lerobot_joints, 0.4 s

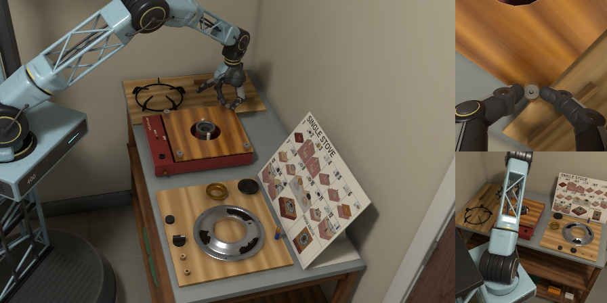R joints -45 53 20 76 -20 55 -94, 497 679 102, 0 0 -100, -96 28 0, 20, tips 0 -22 176, 30 125 157, 0 22 178, -30 123 158. Torso joints 482. Base. Camera 999 -851 1247, -23 72 -65, 93 37 8
{"j1.pos": -45.3, "j2.pos": 52.5, "j3.pos": 20.4, "j4.pos": 76.4, "j5.pos": -20.0, "j6.pos": 54.5, "j7.pos": -93.8, "grip.pos": 13, "thumb_x.pos": 0.0, "thumb_y.pos": -21.8, "thumb_z.pos": 175.8, "index_x.pos": 30.3, "index_y.pos": 124.6, "index_z.pos": 156.6, "middle_x.pos": 0.0, "middle_y.pos": 21.8, "middle_z.pos": 177.9, "ring_x.pos": -30.3, "ring_y.pos": 123.3, "ring_z.pos": 158.3, "t1.pos": 481.7, "forward.pos": 0.0, "left.pos": 0.0, "turn_left.pos": 0.0}

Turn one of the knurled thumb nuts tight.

{"j1.pos": -50.9, "j2.pos": 51.4, "j3.pos": 10.7, "j4.pos": 76.1, "j5.pos": -10.4, "j6.pos": 53.4, "j7.pos": -55.4, "grip.pos": 0, "thumb_x.pos": 0.0, "thumb_y.pos": -14.7, "thumb_z.pos": 172.6, "index_x.pos": 30.3, "index_y.pos": 115.1, "index_z.pos": 164.6, "middle_x.pos": 0.0, "middle_y.pos": 4.7, "middle_z.pos": 173.2, "ring_x.pos": -30.3, "ring_y.pos": 113.3, "ring_z.pos": 166.6, "t1.pos": 481.6, "forward.pos": 0.0, "left.pos": 0.0, "turn_left.pos": 0.0}
